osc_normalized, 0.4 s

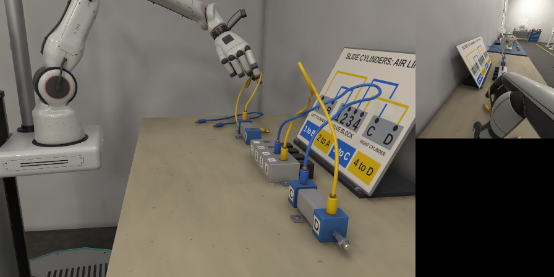R 731 -1 179, 52 -7 -85, -15 -99 -1, 47, tips 21 22 174, 19 118 173, 9 62 106, -14 57 94, -30 56 85. Base. Camera 244 -1207 332, 24 93 -28, 97 -25 0

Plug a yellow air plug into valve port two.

[-0.005, -0.001, 0.009, 0.000, 0.000, 0.000, 0.32, -0.001, 0.005, 0.004, 0.010, -0.009, 0.024, 0.000, 0.000, 0.000, 0.000, 0.000, 0.000, 0.000, 0.000, 0.000, 0.000, 0.000, 0.000]
